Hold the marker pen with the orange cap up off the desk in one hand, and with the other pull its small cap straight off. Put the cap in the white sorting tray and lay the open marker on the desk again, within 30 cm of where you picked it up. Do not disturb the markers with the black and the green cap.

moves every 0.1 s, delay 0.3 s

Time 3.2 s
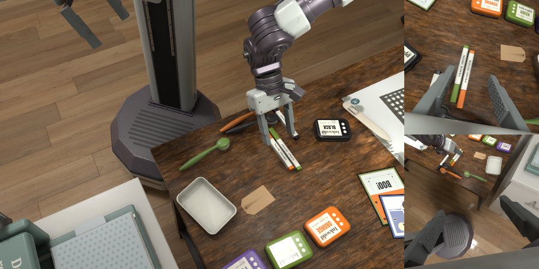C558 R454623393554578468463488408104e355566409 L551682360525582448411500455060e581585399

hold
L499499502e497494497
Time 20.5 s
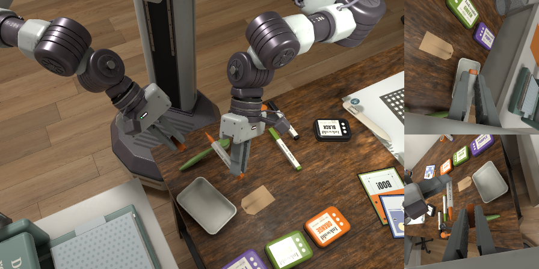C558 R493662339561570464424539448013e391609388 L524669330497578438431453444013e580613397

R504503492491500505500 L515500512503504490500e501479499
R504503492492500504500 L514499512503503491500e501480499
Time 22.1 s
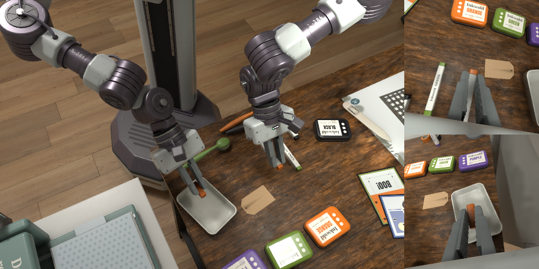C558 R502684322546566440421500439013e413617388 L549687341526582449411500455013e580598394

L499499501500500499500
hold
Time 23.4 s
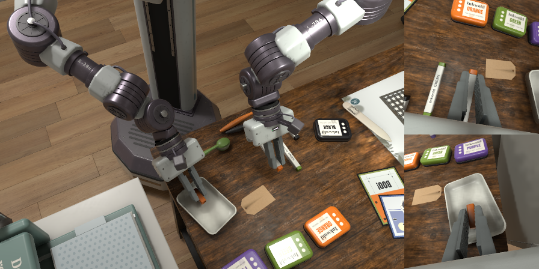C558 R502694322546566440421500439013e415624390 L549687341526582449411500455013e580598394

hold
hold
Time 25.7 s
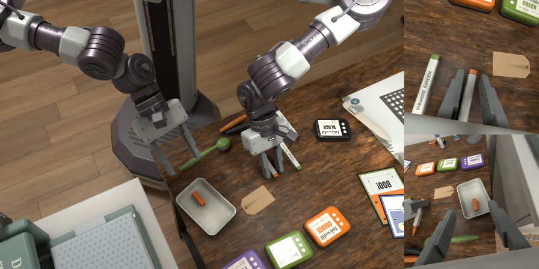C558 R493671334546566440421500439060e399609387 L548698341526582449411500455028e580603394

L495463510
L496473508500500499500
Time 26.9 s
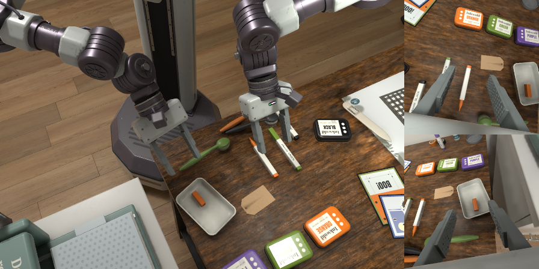C558 R493671334546566440421500439060e399609387 L545671348525582449410500456060e577586391

hold
hold
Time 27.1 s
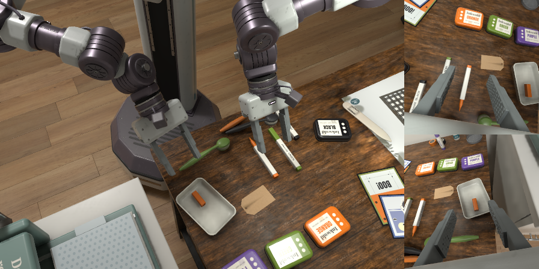C558 R493671334546566440421500439060e399609387 L545672348526582449410500455060e577586391

hold
hold
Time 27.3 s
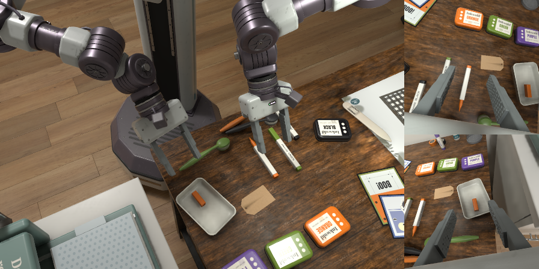C558 R493671334546566440421500439060e399609387 L545671348526582449411500455060e577586391

hold
hold
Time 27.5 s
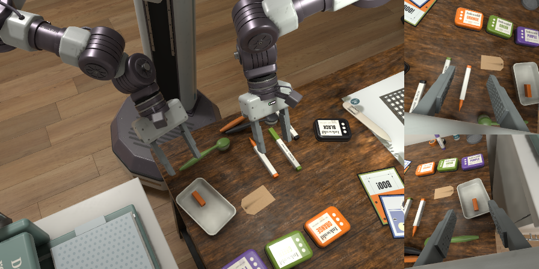C558 R493671334546566440421500439060e399609387 L545671348526582449410500455060e577586391

hold
hold
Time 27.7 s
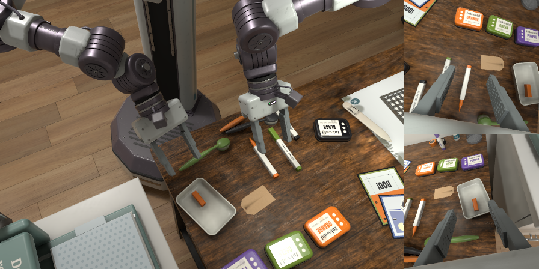C558 R493671334546566440421500439060e399609387 L545671348526582449410500455060e577586391

hold
hold
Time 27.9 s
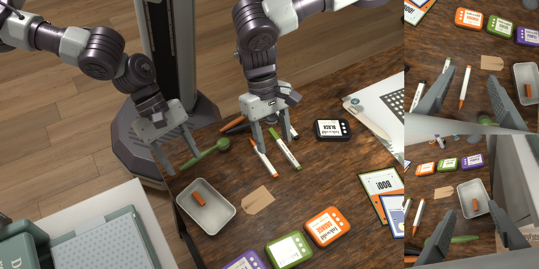C558 R493671334546566440421500439060e399609387 L545671348526582449410500455060e577586391

done
